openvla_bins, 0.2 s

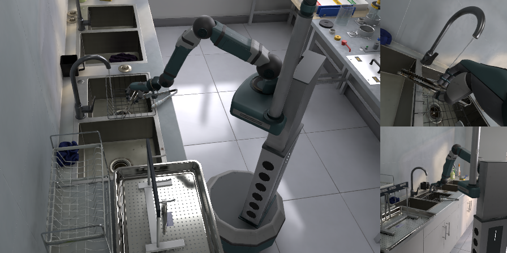R -306 -141 1904, -42 66 62, -87 -50 -6, 19, tips 15 27 125, 24 60 126, 7 62 126. Base. Camera 1376, 7 -70 -71

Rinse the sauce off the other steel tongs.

128 128 128 128 128 128 10 128 128 128 128 128 128 128 128 128 144 128 139
